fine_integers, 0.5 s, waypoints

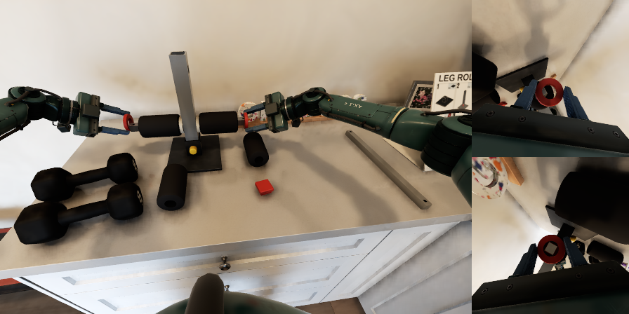R 667 -119 125, 38 81 -44, -76 1 -65, 52. L 685 273 134, 44 -72 -54, 76 -2 65, 52. Base. Head -7 40. Camera 114 -10 442, 76 -9 -64, -12 -99 0
66748,-11933,12476,-16782,11536,2021,5192,68535,27302,13438,17470,12488,-830,5199,0,0,0,-1201,6988

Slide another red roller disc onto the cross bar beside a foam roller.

67145,-9634,12454,-16966,11250,2152,4236,67978,27312,13426,17286,12630,-783,4212,1,-22,-2,-1209,6987
